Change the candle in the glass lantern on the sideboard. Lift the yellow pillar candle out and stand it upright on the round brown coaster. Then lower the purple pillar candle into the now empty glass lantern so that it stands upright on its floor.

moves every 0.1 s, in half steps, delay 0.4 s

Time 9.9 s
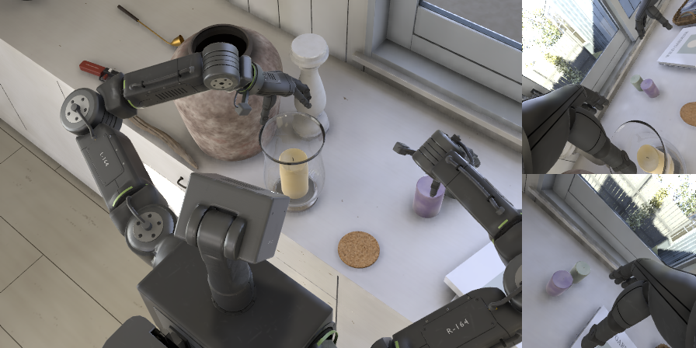C554 R571772442500600500564500576080t513490603i518589604m503590605r489590602l476588586e582719352 L491755474509599503407510465081t513510603i518411604m503410605r489410602l476412586e395740463

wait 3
R512484486 L504510514500500504500t500498501i500502501m500502500r500502500l500501501
R524466475 L506524530499502509500t500495501m500501500r500504500l500503501
R544442460 L510556544500502515500t500482504i500509503m500505501l500502501
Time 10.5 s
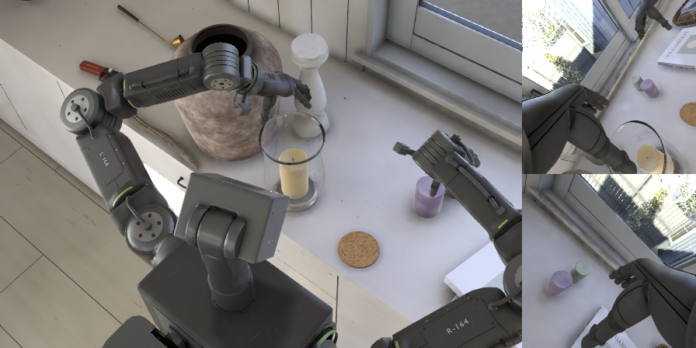C554 R571772442500600500564500576080t513490603i518589604m503590605r489590602l476588586e582719352 L491755473509599503407510465081t513510603i518411604m503410605r489410602l476412586e395740463

R555426451 L511586547500502520500t500497501i500502501m500501500
R555428451 L512610543500500522500t500503499m500502500l500502501
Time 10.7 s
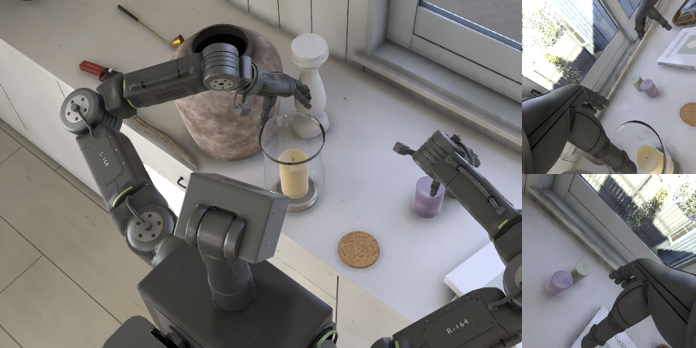C554 R571772442500600500564500576080t513490603i518589604m503590605r489590602l476588586e582719352 L491755473509599503407510465081t513510603i518411604m503411605r489410602l476412586e395740463

R545438457 L510618535499500522500l500501501
R529460470 L506606526500500520500
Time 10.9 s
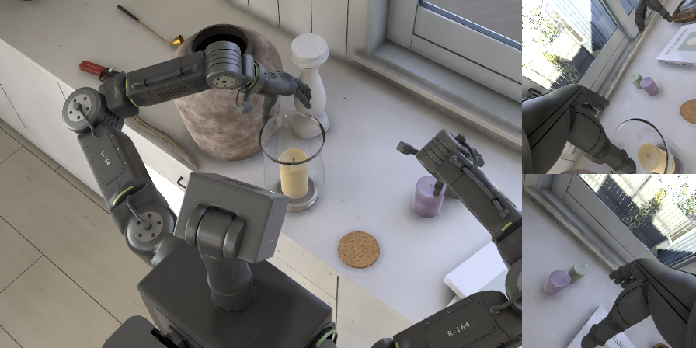C554 R573770440500600500565500576080t513490603i518589604m503590605r489590602l476588586e582719350 L492757476507600503406507465081t513506604i518413605m503412605r490413602l476415587e396741464

L503584518500500515500e519512509
L502552510t500501500
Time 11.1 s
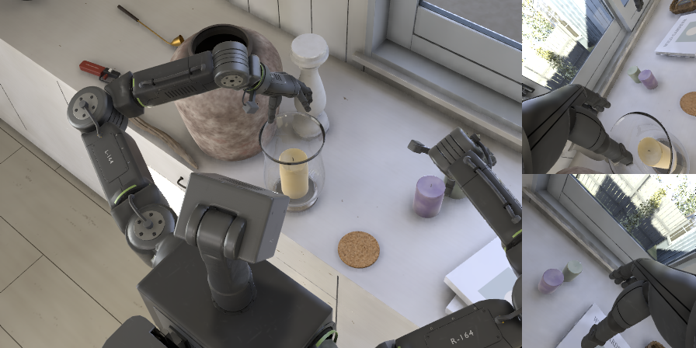C554 R577764436500600500565500576080t513490603i518589604m503590605r489590602l476588586e583718346 L493764480501600502406502466074t513501606i518416606m503414606r490414602l476414587e398742465

Ll500499500
L499508498501500502500
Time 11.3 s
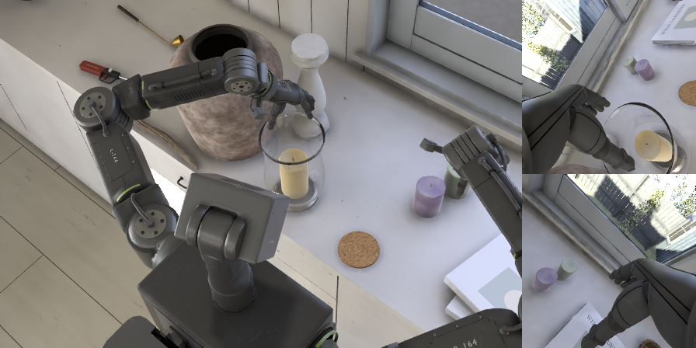C554 R581759433500600500564500576080t513490603i518589604m503590605r489590602l476588586e584717341 L493774483495600502406496466079t513506604i518415606m503414605r489414602l476415588e400744466

hold
hold
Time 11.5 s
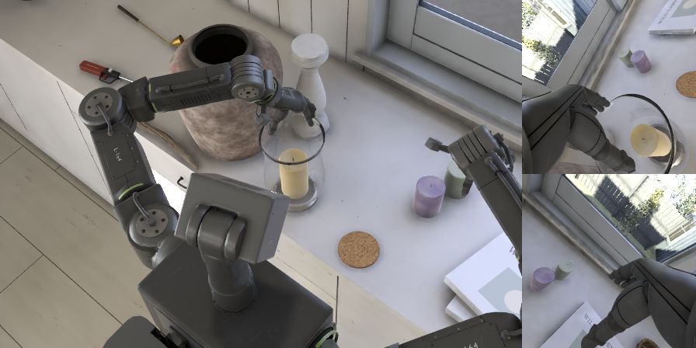C554 R582758432500600500564500576080t513490603i518589604m503590605r489590602l476588586e584717339 L493781485491600502406492466080t513507604i518415605m503414605r490414602l476415588e401745467

hold
hold
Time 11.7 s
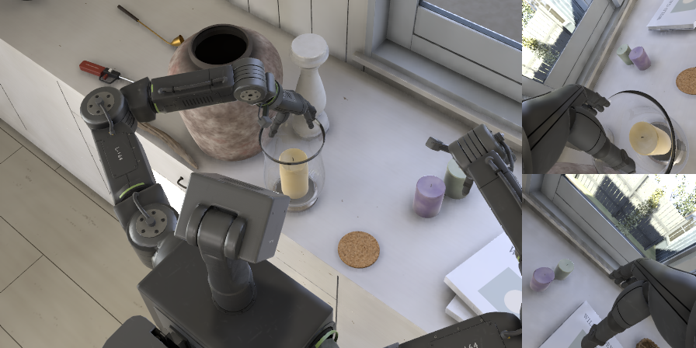C554 R582757432500600500564500576080t513490603i518589604m503590605r489590602l476588586e584717339 L494783485490599502406491466080t512507604i518415605m503414605r490414602l476415588e402745467

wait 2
R498498496
hold
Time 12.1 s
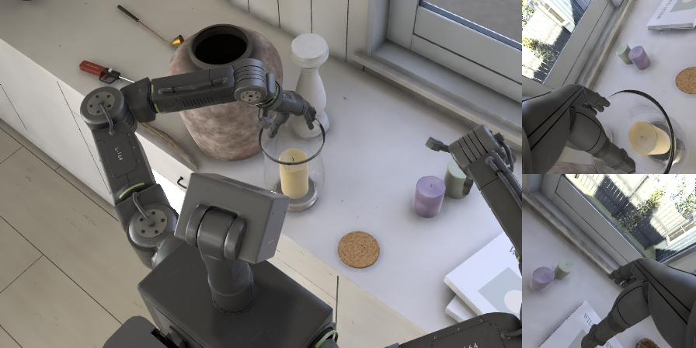C554 R582757432500600500565500576080t513490603i518589604m503590605r489590602l476588586e584717339 L493783485490599502406491466080t513507604i518415605m503414605r490414602l476416588e402745467

hold
L499522498
L499544498
L499570498
L497584499
L497588499
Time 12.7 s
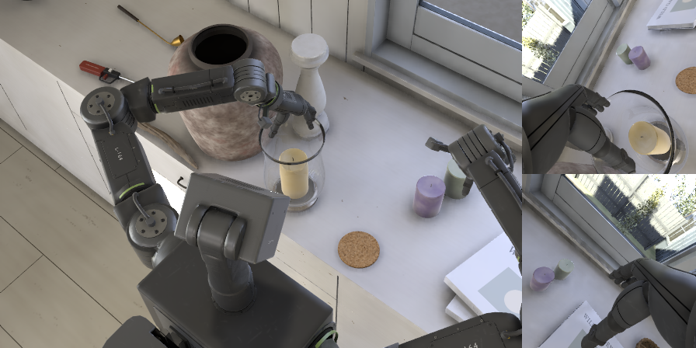C554 R582757432500600500564500576080t513490603i518589604m503590605r489590602l476588586e584717339 L493783485490599502406491466080t513507604i518415605m503414605r489414602l476416588e402745467

L497586499
L499580498
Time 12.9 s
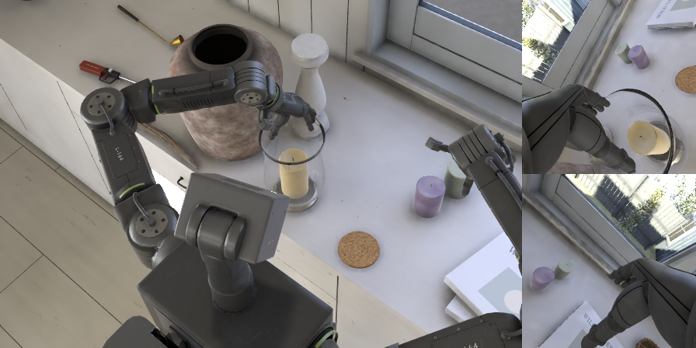C554 R582757432500600500564500576080t513490603i518589604m503590605r489590602l476588586e584717339 L493785485490599502406491466080t513507604i518415605m503414605r489414602l476416588e402746467

L498574496
L499566498
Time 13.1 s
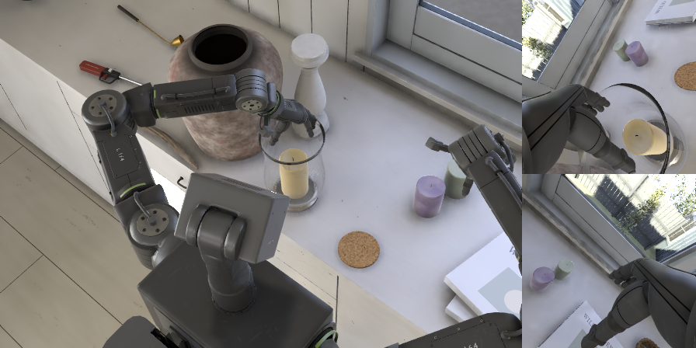C554 R582757432500600500564500576080t513490603i518589604m503590605r489590602l476588586e584717339 L493792485490599502406491466080t513507604i518415605m503414605r489414602l476416588e402748467

L499560498
L498552501
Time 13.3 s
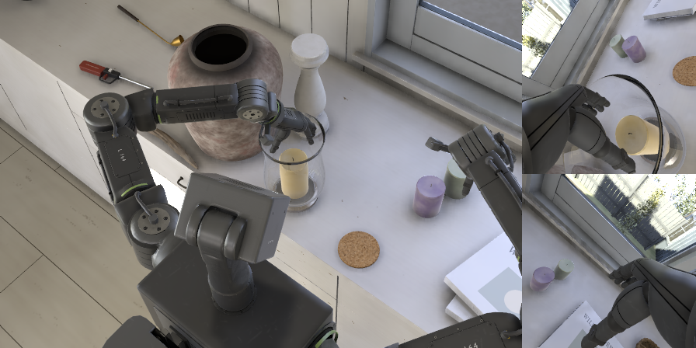C554 R582757432500600500564500576080t513490603i518589604m503590605r489590602l476588586e584717339 L493799485490599502406491466080t513507604i518415605m503414605r489414602l476416588e402750467

L498542501
L498528501
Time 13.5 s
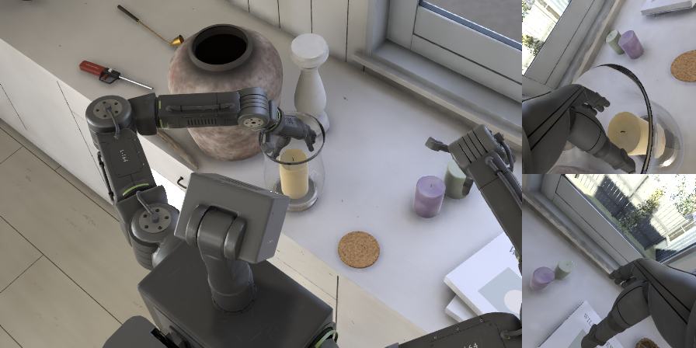C554 R582757432500600500564500576080t513490603i518589604m503590605r489590602l476588586e584717339 L493805485490599502406491466080t513507604i518415605m503414605r489414602l476416588e402752467

L499514498
hold
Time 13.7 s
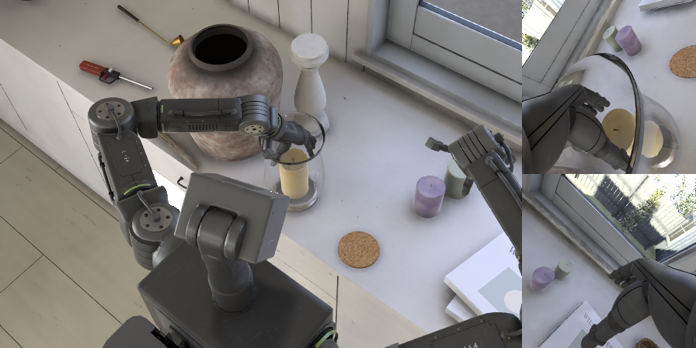C554 R582757432500600500564500576080t513490603i518589604m503590605r489590602l476588586e584717339 L493810485490599502406491466080t513507604i518415605m503414605r489414602l476416588e402754467

hold
hold
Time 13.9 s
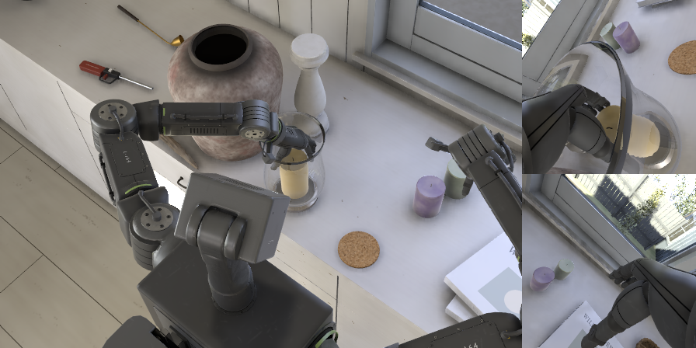C554 R582757432500600500564500576080t513490603i518589604m503590605r489590602l476588586e584717339 L493814486490599502406491466080t513507604i518415605m503414605r490414602l476416588e403755467

Lt500497500i500501500m500502500r500503500l500503501
Lt500495500i500503500m500504500r500505500l500505502
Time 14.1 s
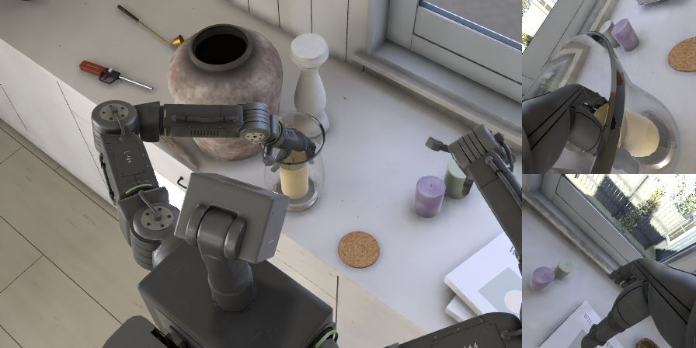C554 R582757432500600500564500576080t513490603i518589604m503590605r489590602l476588586e584717339 L493816486490599502406491466080t513507604i518415605m503414605r489414602l476416588e403756467

Lt500495500i500504500m500504500r500505500l500505502
Lt500495500i500504500m500505500r500505500l500506502
Lt500495500i500504500m500505500r500505500l500505501
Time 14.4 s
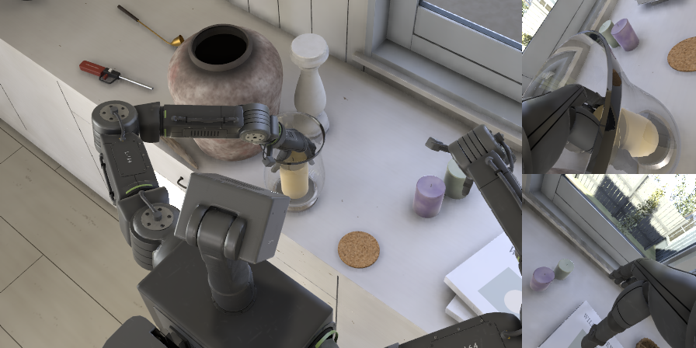C554 R582757432500600500564500576080t513490603i518589604m503590605r489590602l476588586e584717339 L493816486490599502406491466080t513507604i518415605m503414605r489414602l476416588e403756467

Lt500495500i500499500m500499500r500505500l500504500
Lt500495500m500498500r500505500l499501499
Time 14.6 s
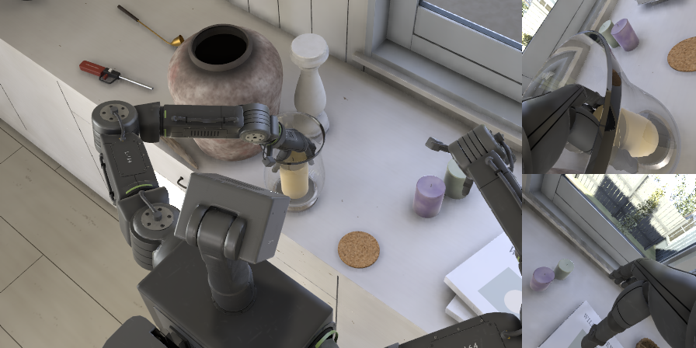C554 R582757432500600500564500576080t513490603i518589604m503590605r489590602l476588586e584717339 L493816486490599502406491466075t513504605i518416606m503416605r490417602l477421590e403756467

Lt500499500i500500499m500501500r500502500l499495499
Lt500488500i500508501m500505500l499492498
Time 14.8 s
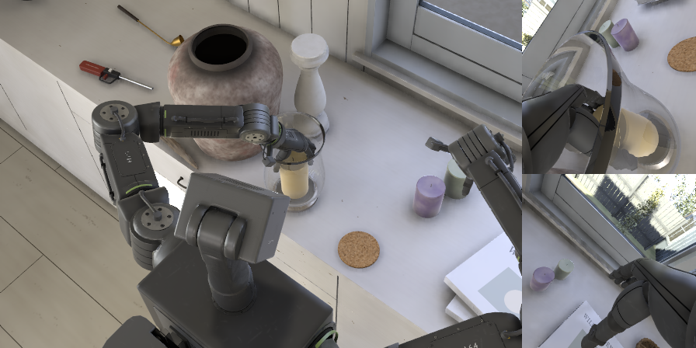C554 R582757432500600500564500576080t513490603i518589604m503590605r489590602l476588586e584717339 L493816486490599502406491466070t513501605i518419606m503418605r490420602l477426592e403756467

Lt501476499i500513501m500508500r500503500
L499496498t501468496i499516501m500509500r500505500l500496499
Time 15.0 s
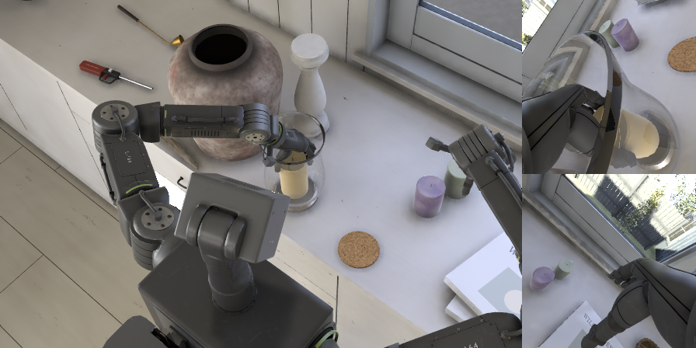C554 R582757432500600500564500576080t513490603i518589604m503590605r489590602l476588586e584717339 L493816486490599502406491466066t513498605i518420606m503420605r490423602l478431593e403756467

L499480498
L499458498t501471495i499516500m500510499r500505500l500501500e498482501
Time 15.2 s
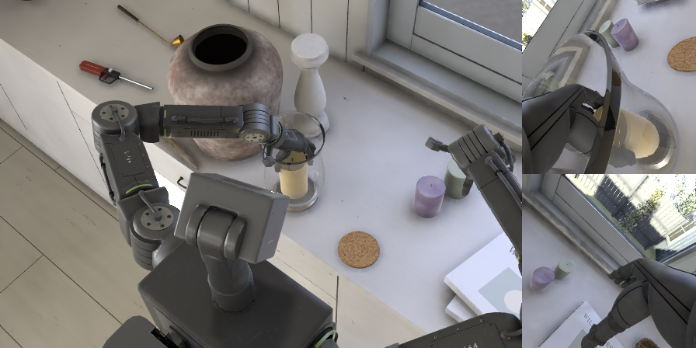C554 R582757432500600500564500576080t513490603i518589604m503590605r489590602l476588586e584717339 L493816486490599502406491466067t513497604i518419605m503418605r490425602l478431593e403756467

L501434497i500517500m501511499r501506500l500501500
L501414497
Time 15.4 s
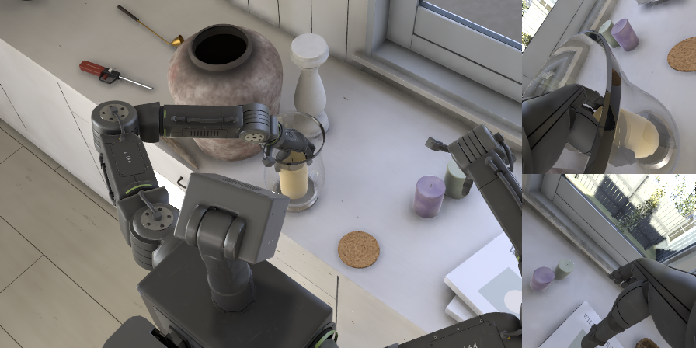C554 R582757432500600500564500576080t513490603i518589604m503590605r489590602l476588586e584717339 L493816486490599502406491466062t513496605i518422606m503420605r489425602l477425592e403756467

R500498494 L500398496t500473495
L500384496
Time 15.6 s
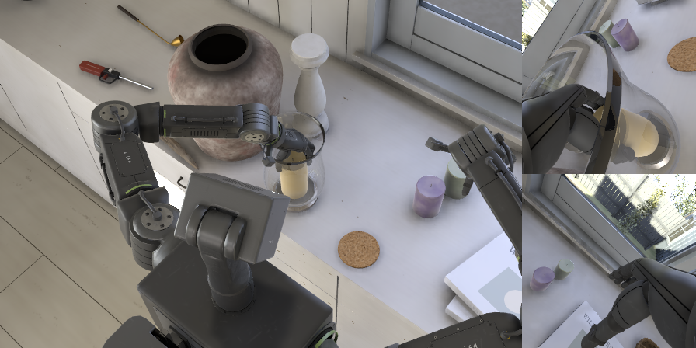C554 R582757432500600500564500576080t513490603i518589604m503590605r489590602l476588586e584717339 L493816486490599502406491466059t514493605i518422606m503421606r489425602l477424591e403756467

L499376498t499473495i498513500
L499368498
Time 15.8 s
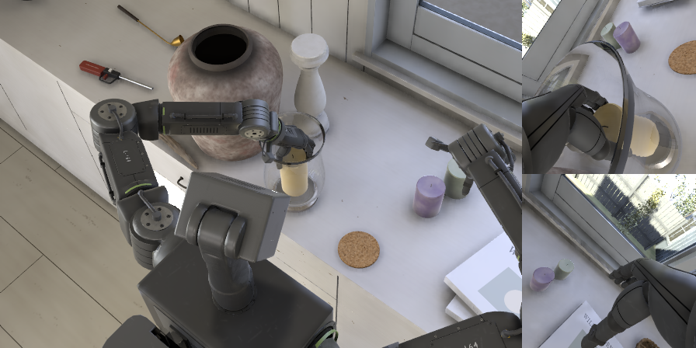C554 R582757432500600500564500576080t513490603i518589604m503590605r489590602l476588586e584717339 L493812486490599502406491466058t514492605i518422606m503421605r489426602l477425592e402754467

L499364498
L500358496e518456506
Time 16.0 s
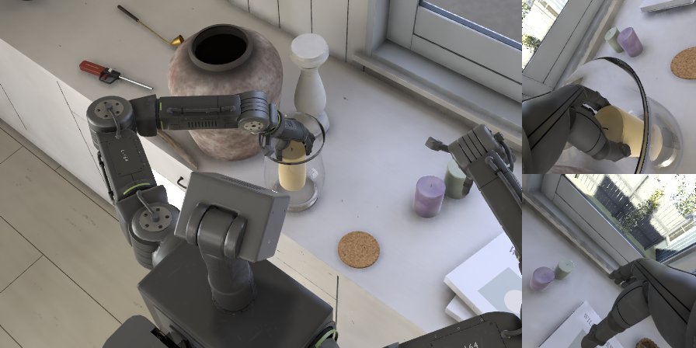C554 R582757432500600500565500576080t513490603i518589604m503590605r489590602l476588586e584717339 L493804486490599502406491466056t515492605i519425606m504422605r489425602l477425591e402752467

L500356494e522450506
Re496496502 L504354490e524438505
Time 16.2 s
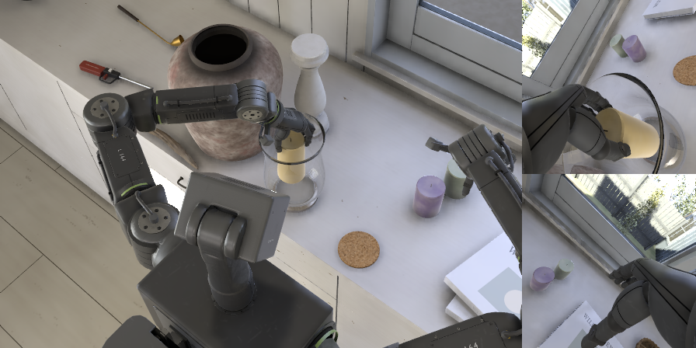C554 R582757432500600500564500576080t513490603i518589604m503590605r489590602l476588586e584717339 L493795486490599502406491466055t515491605i518426606m504422605r489425602l477425591e401749467

L516366476t498474495i499510500e532428504
L533384456e539416501
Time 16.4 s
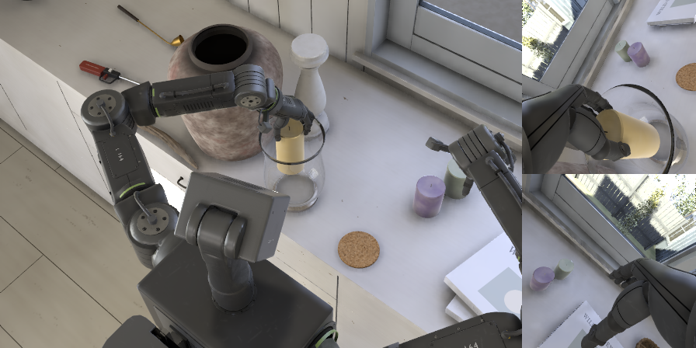C554 R582757432500600500564500576080t513490603i518589604m503590605r489590602l476588586e584717339 L493785486490599502406491466054t515491605i518427606m504423605r489424602l477425591e402747467

L557418430e549410499
L577450409e561406496
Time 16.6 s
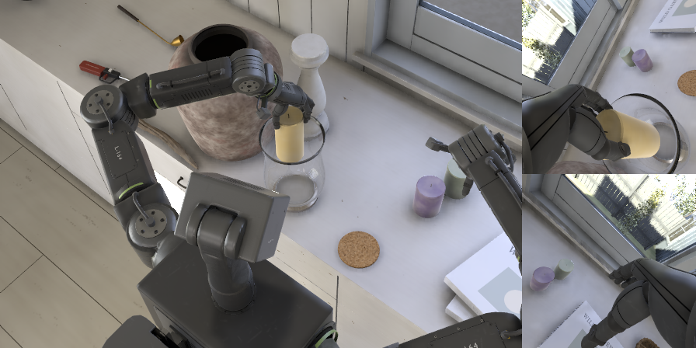C554 R582757432500600500564500576080t513490603i518589604m503590605r489590602l476588586e584717339 L493774486490599502406491466054t515491605i518427606m504423605r489424602l477425591e403743467

L588490395e569412493
L589524393e576430496
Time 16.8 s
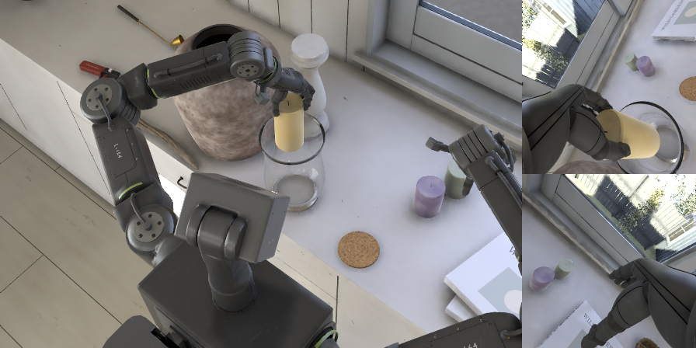C554 R582757432500600500564500576080t513490603i518589604m503590605r489590602l476588586e584716339 L494763485490599502406491466054t514491605i518427606m504423605r489424602l477425591e405738467

L585558397t497474495e581456501
L579580404e586480507
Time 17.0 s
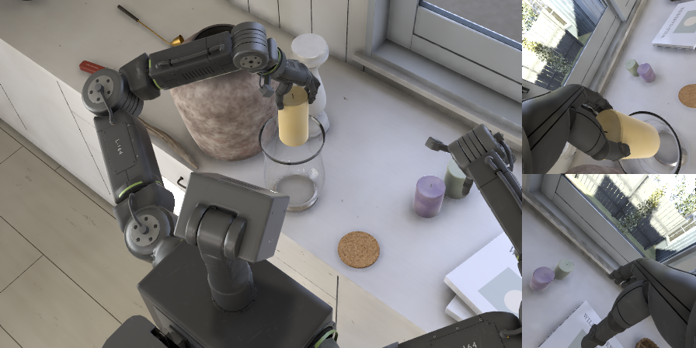C554 R582757432500600500564500576080t513490603i518589604m503590605r489590602l476588586e583716339 L497756481490599502406491466054t514491605i518427606m504422605r489424602l477425591e408731468

L570600414
L562612422
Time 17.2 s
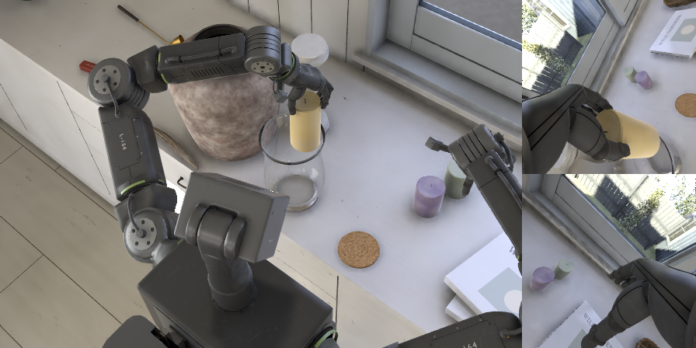C554 R582757432500600500565500576080t513490603i518589604m503590605r489590602l476588586e583716339 L504753473490599502406491466054t514491605i518427606m504422605r489424602l477425591e414724467

L554624432
L546632439
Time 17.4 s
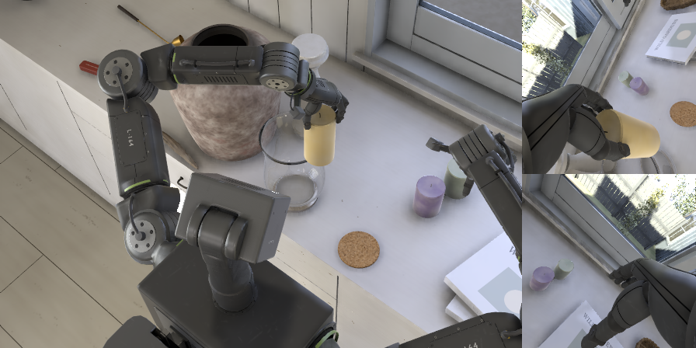C554 R582757432500600500565500576080t513490603i518589604m503590605r489590602l476588586e583716339 L511757465489599502407491466054t514491605i518427606m504422605r489424602l477425591e420719467

L539638449
L531642456
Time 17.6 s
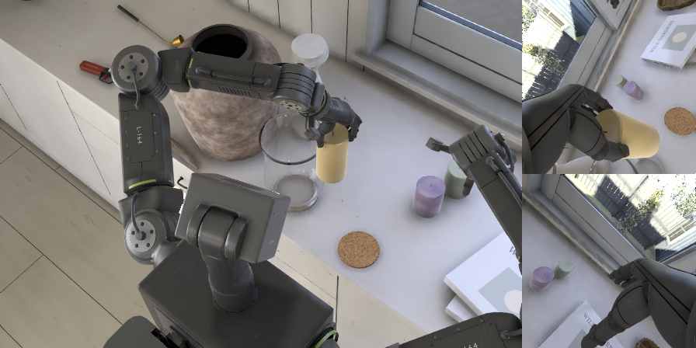C554 R582757432500600500564500576080t513490603i518589604m503590605r489590602l476588586e583716339 L517764458489599502407490466054t513491605i518427606m504422605r489424602l477425591e426718467

L526642463
L520638470
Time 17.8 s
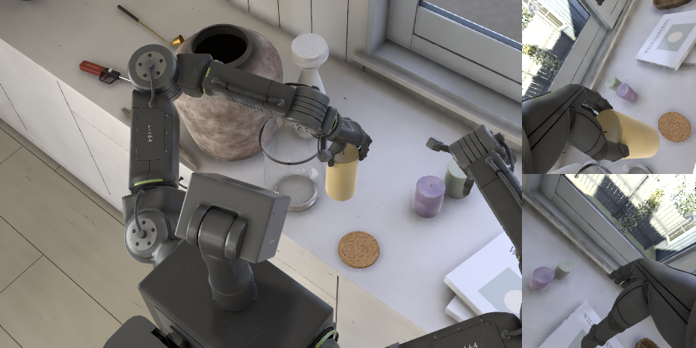C554 R582757432500600500564500576080t513490603i518589604m503590605r489590602l476588586e583716339 L522774453489599502407490466054t513491605i518427606m504422605r489424602l477425591e433720469

L514616477e549568503
L507592482
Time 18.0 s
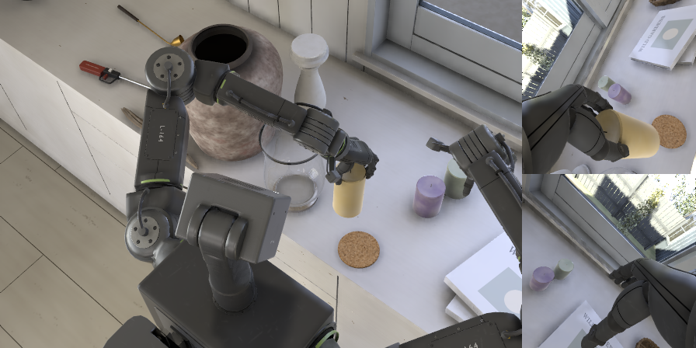C554 R582757432500600500565500576080t513490603i518589604m503590605r489590602l476588586e583716339 L526784449489599502407490466054t513491605i518427606m504422605r489424602l477425591e440724470

L503556488
L501528493
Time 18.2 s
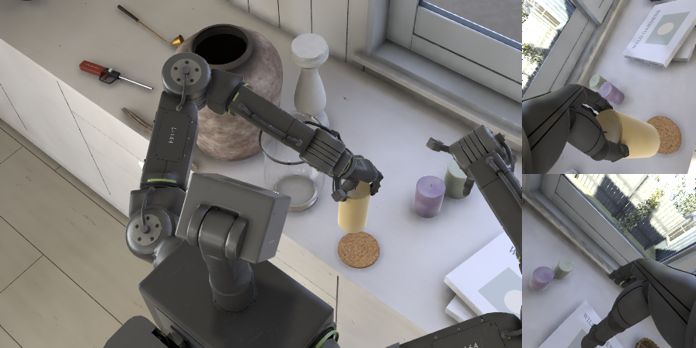C554 R582757432500600500565500576080t513490603i518589604m503590605r489590602l476588586e583716339 L528796446489599502407490466054t512491605i518427606m504422605r489424602l477425591e445729471

Lt500474495r503508500
hold
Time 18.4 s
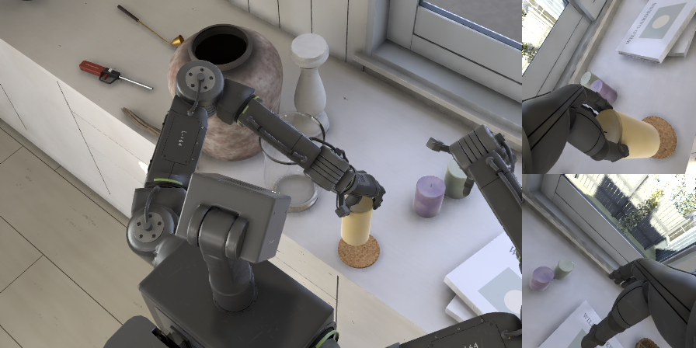C554 R582757432500600500565500576080t513490603i518589604m503590605r489590602l476588586e583716339 L530806444489599502407490466054t512491605i518427606m504422605r489424602l477425591e450735471

hold
hold
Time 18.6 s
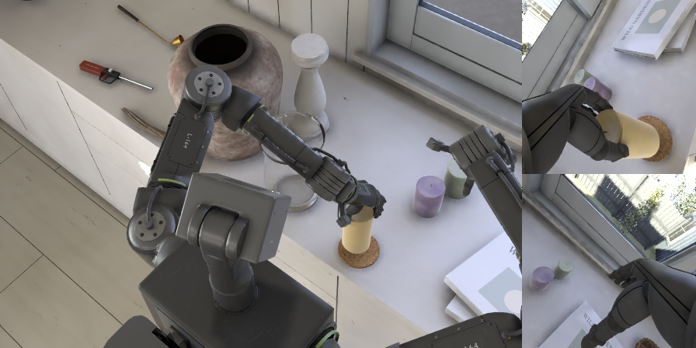C554 R582757432500600500564500576080t513490603i518589604m503590605r489590602l476588586e583716339 L530812443489599502406491466054t512491605i518427606m504422605r489424602l477425591e452739471

hold
hold
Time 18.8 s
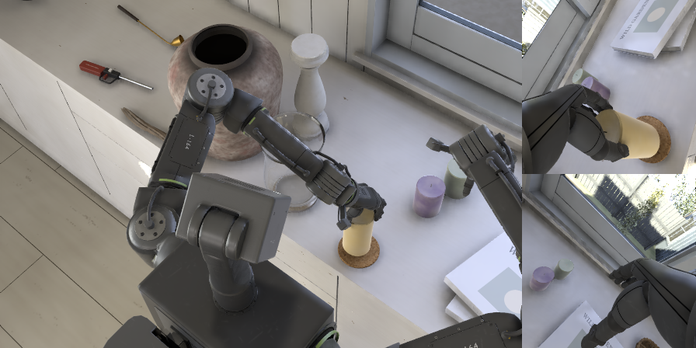C554 R582757432500600500564500576080t513490603i518589604m503590605r489590602l476588586e583716339 L530813443490599502406491466054t513491605i518427606m504422605r489424602l477425591e452740471

L496496500
hold
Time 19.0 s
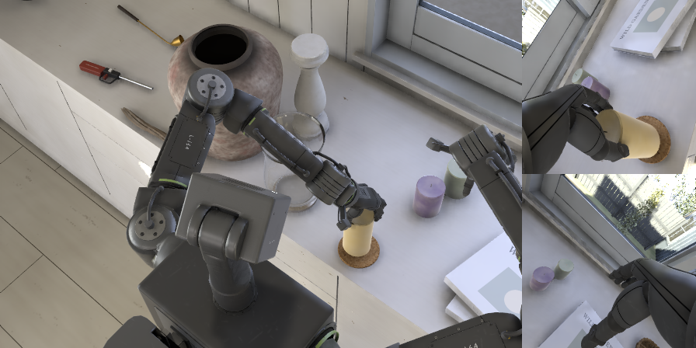C554 R582757432500600500564500576080t513490603i518589604m503590605r489590602l476588586e583716339 L530813443490599502406491466054t513491605i518427606m504422605r490423602l477425591e452740471

hold
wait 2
L500510500501500497500
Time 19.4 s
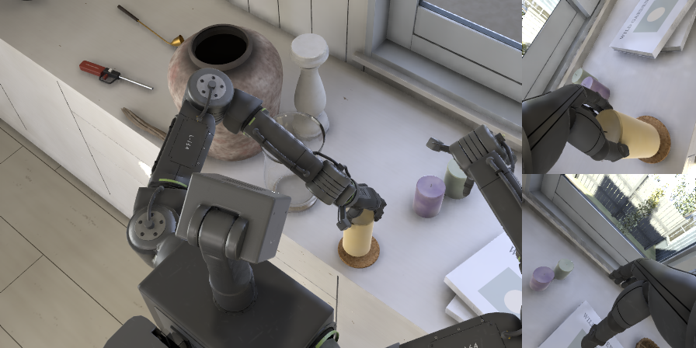C554 R582757432500600500564500576080t513490603i518589604m503590605r489590602l476588586e583716339 L530813443490599502406491466054t513491605i518427606m504422605r490423602l477425591e452740471

L503522501502500495500
L503532501
L502532499
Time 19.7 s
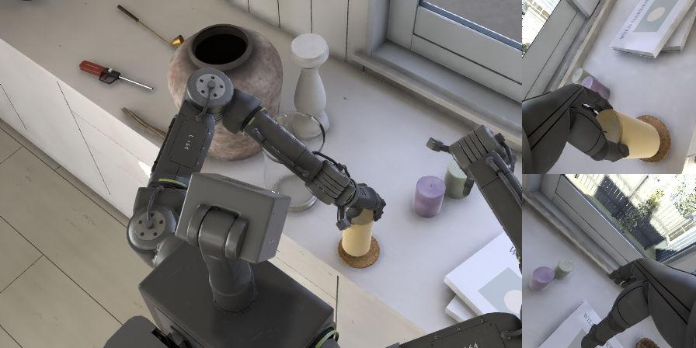C554 R582757432500600500564500576080t513490603i518589604m503590605r489590602l476588586e583716339 L530813443490599502406491466054t513491605i518427606m504422605r490423602l477425591e452740471

L499528498501500497500
L499522498
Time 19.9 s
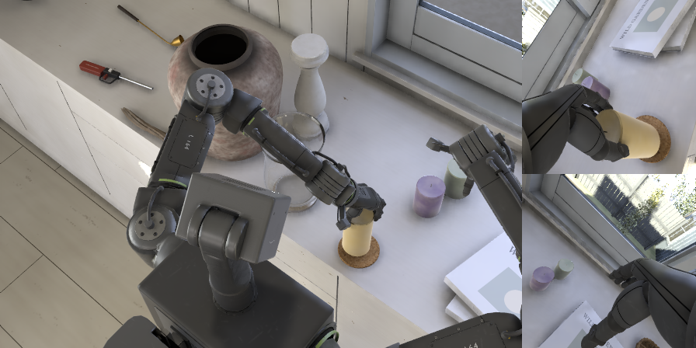C554 R582757432500600500564500576080t513490603i518589604m503590605r489590602l476588586e583716339 L530814443490599502406491466054t513491605i518427606m504422605r490423602l477425591e452740471

hold
hold
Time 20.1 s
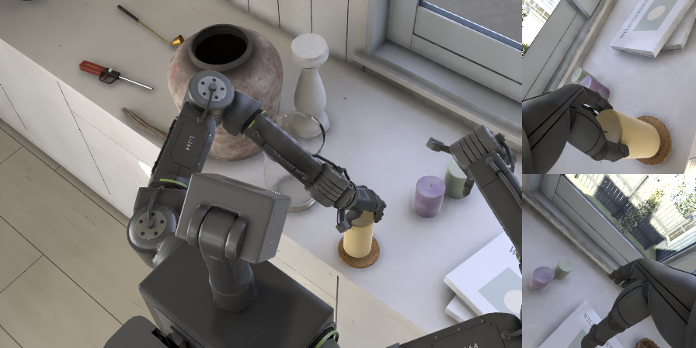C554 R582757432500600500564500576080t513490603i518589604m503590605r489590602l476588586e583716339 L531816443491600502406493466054t513491605i518427606m504422605r490423602l477425591e452742471

Lt500473495i498510499m499508500r501508500
hold
